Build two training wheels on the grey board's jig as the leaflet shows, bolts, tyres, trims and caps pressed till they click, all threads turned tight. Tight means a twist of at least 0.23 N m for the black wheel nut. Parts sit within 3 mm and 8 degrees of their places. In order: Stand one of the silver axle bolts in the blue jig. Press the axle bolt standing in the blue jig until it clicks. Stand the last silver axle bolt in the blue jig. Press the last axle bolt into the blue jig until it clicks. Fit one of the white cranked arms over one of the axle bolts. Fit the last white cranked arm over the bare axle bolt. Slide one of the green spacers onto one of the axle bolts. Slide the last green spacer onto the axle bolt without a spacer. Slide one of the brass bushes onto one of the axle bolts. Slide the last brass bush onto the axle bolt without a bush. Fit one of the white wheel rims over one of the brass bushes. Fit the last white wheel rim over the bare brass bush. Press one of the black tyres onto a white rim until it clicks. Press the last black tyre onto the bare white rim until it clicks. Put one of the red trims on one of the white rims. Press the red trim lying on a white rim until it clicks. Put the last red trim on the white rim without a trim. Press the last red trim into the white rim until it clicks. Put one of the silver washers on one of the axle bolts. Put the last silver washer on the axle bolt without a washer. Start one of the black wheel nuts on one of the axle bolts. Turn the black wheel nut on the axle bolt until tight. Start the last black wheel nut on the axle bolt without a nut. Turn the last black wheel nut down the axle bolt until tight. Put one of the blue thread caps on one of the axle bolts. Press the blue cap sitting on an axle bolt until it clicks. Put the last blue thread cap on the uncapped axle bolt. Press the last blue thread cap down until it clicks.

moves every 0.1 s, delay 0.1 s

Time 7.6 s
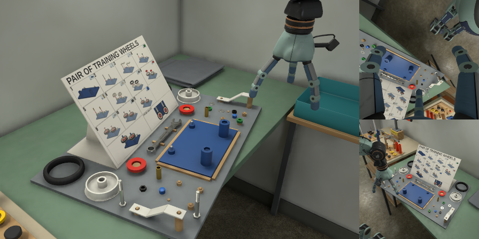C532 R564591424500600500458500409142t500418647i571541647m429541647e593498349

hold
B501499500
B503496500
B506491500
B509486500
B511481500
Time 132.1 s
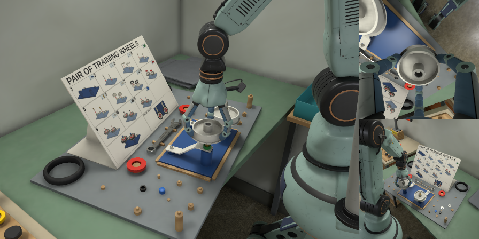C532 R520625434500600500478500402082t500450646i542524646m458524646e579499428

R500522500
R499520500
R500513500t500509499i486493498m513494498
R501506500t500503500i495498500m505498500
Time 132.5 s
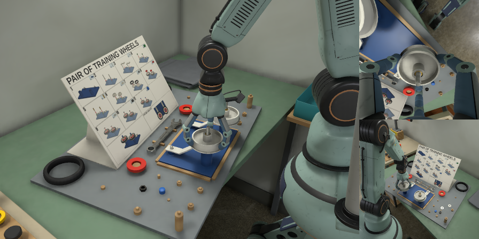C532 R520633434500600500478500402082t500450646i542524646m458524646e572501429

Rt500499500i501501500m499500500
Rt500497500i503501500m497501500
Rt500495500i504502500m496502500
Rt500493500i507504500m493504500
Rt500496500i505503500m495503500
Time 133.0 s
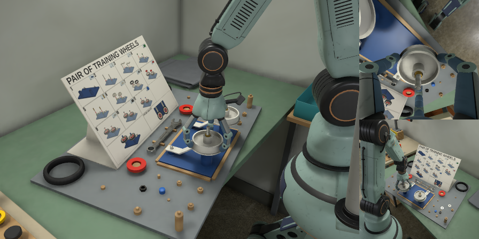C532 R520634434500600500478500402088t500447646i545525647m455525646e571501429

hold
hold
hold
R499491500t500489500i510506500m490506500
R497481499t500485500i513508500m487508500
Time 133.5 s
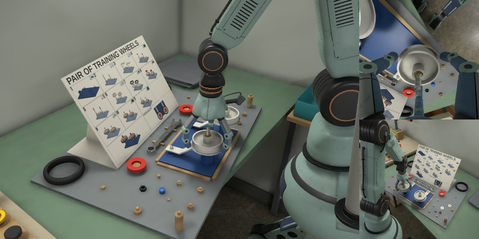C532 R520634434500600500478500402098t500443647i549528647m451528646e571501429

R490471496500503500500t500488500
R480468492500507500500
R465478486500513500500
R453493482500517500500
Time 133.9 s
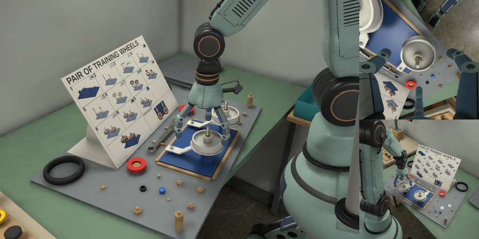C532 R516623432500600500473500404127t500428647i562536647m438535647e577499428

R449505480500518500500
R449510480499518500500
R449512480499518501500
R448512480500519501500
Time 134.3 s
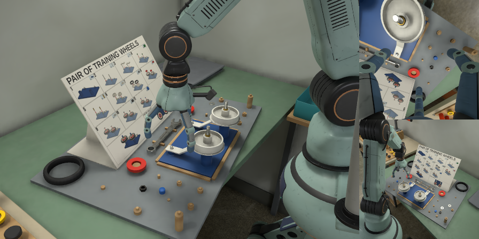C532 R495623424501600500449501414128t500428647i562536647m438536647e561504427

R449511480500518501500
R448511480499519501500
R447512483499519501500
R447512487500519501500
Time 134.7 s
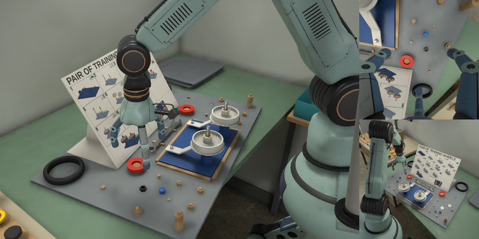C532 R472627415501600500427501432128t500428647i562536647m438536647e542514424

R446512495500519501500
R446512504500519501500
R448512515500520501500
R449512521500519501500
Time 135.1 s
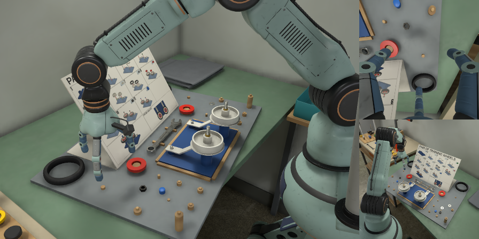C532 R449632412501600500411501455128t500428647i562536647m438536647e525530422

R449511525500519501500
R451511524500518501500
R459511521500515501500
R467510517500511502500
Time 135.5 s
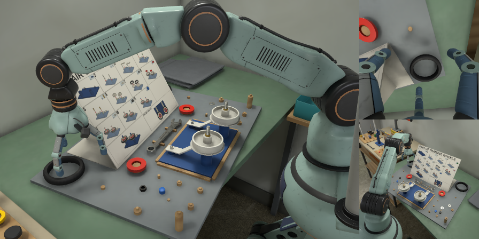C532 R428637421501600500402501482128t500428647i562536647m438536647e511553424

R477509513500508502500
R488510507500505501500
R495509503
hold
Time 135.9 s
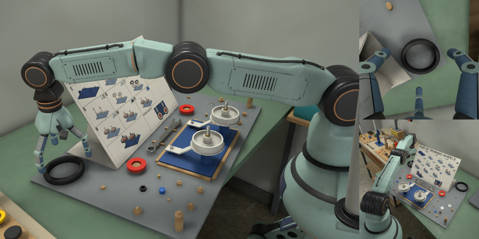C532 R417641427500600500400500495128t500428647i562536647m438536647e504576426

hold
R499500500
hold
hold
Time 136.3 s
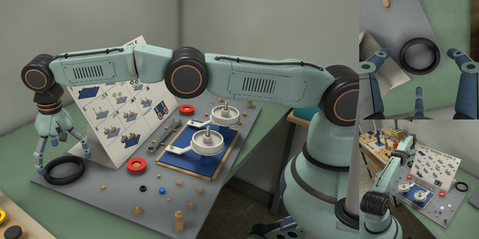C532 R417642427500600500400500495128t500428647i562536647m438536647e504579426

hold
R500508500
R499516499
R499519499
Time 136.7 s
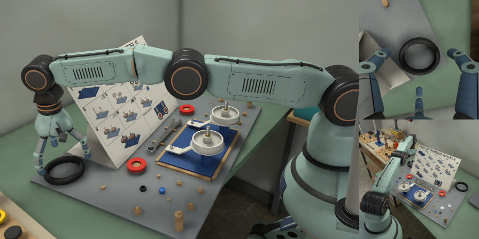C532 R417644427500600500400500495128t500428647i562536647m438536647e504579426

R499519499
R500516500
R500514500
R500508500
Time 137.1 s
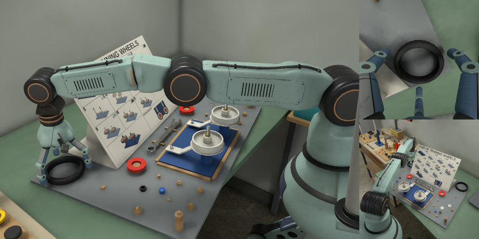C532 R417652427500600500400500495128t500428647i562536647m438536647e503583425

hold
hold
Rt500506500i496498500m505497500
hold
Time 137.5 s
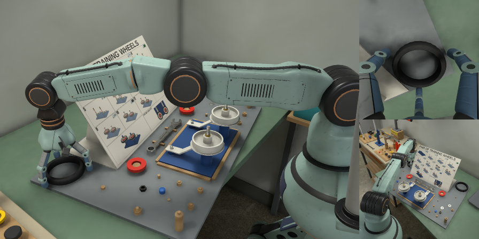C532 R417654427500600500400500495128t500428647i562536647m438536647e503584425

Rt500505500i496498500
Ri496497500m505497500
Rt500501500i496497500m505497500
Rt500502500i496497500m505497500
Rt500503500i496498500m505497500
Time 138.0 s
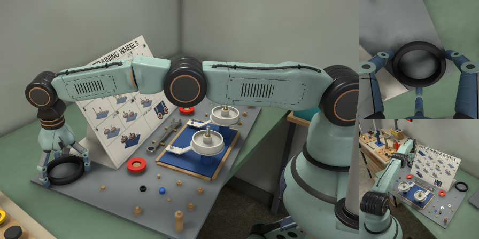C532 R417654427500600500400500495113t500435647i556532647m446531646e503584425

Rt500503500i500501500m501500500
Ri495498501m505498501
Rt500509501i486492501m514492501
Rt500515500i477486499m523487499
Rt500518500i475486498m525486498
Ri475487499
Ri476487499
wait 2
R500495500
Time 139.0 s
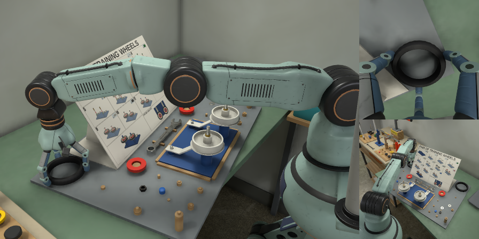C532 R417654427500600500400500495107t500437647i554530647m448530647e503584425

R501490499
R508488495
R516489491
R527487487
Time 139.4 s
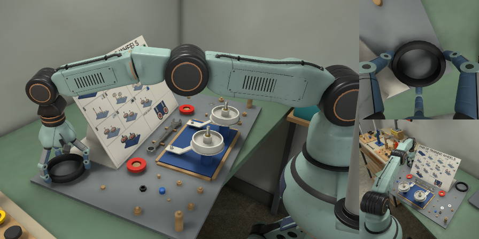C532 R419650425500600500400500495107t500437647i554530647m448530647e504576425

R537484482
R543482479
R546482478
R546482480
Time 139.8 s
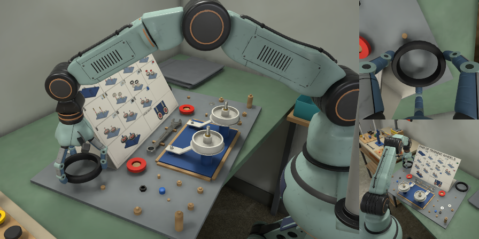C532 R435643417499600500400499495107t500437647i554530647m448529647e513548423

R546481483
R547481488
R549481495
R549481504
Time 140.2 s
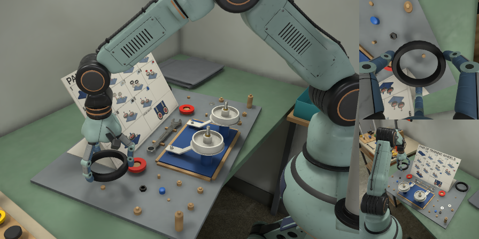C532 R455635411499600500400499495107t500437647i554530647m448529647e527528421

R548481512
R547481517
R546482518
R545482519
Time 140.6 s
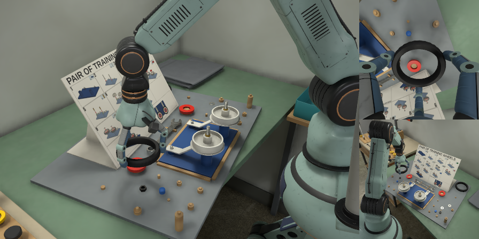C532 R475627416498600500400498495107t500437647i554530647m448530647e543514424

R545482519
R546481519
R546481519
R545482519
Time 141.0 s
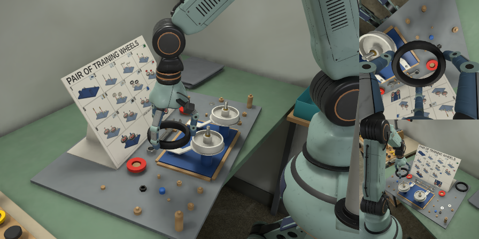C532 R495619425499600500400499495107t500437647i554530647m448529647e562504427

R545482519
R542483518
R538484516
R526493511
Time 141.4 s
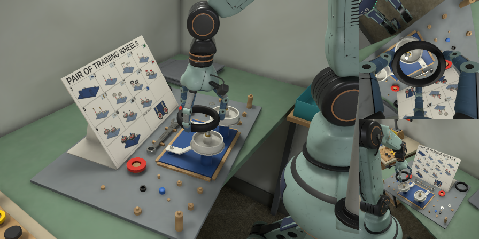C532 R514611432499600500400499495107t500437647i554530647m448529647e583498427

R514504506
R504511503
R501512501
R500509500
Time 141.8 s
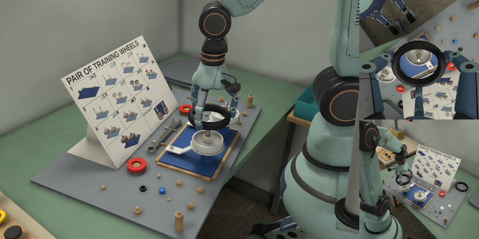C532 R520613435500600500400500495107t500437647i554530647m448529647e589497426

hold
hold
hold
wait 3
R500507500
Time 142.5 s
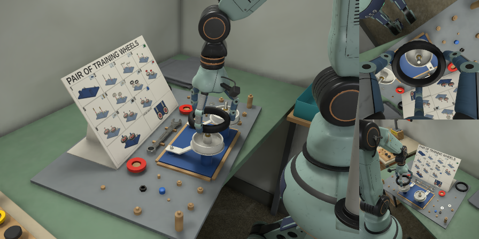C532 R520615435500600500400500495107t500437647i554530647m448529647e587497427

R500515500i476486499
R500522500
R500525500
R500521501
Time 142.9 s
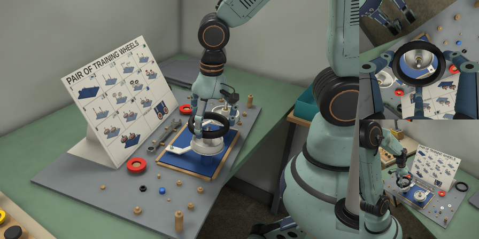C532 R520621435500600500400500495107t500437647i554530647m448529647e582498427

R500516501
R500513500
R500512500
R500511500
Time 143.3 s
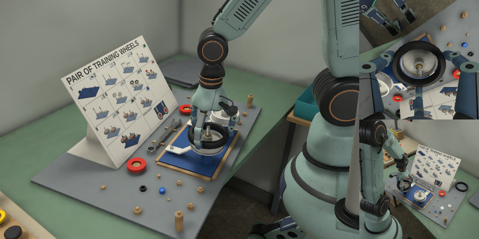C532 R520629435500600500400500495107t500437647i554530647m448529647e575500429

R500511500
hold
R500502500
hold
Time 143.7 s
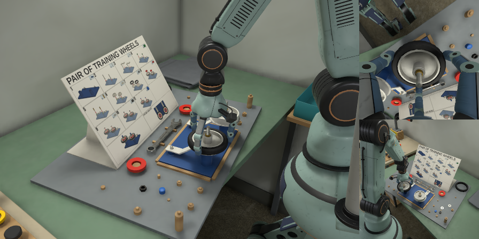C532 R520633435500600500400500495107t500437647i554530647m448529647e571501429

hold
R500505500t500530498i462477493m538479492
R500511500t500544492i446468481m553470480
R500514500t500546492i445468481m554470480
R501518500i444469481m554469480
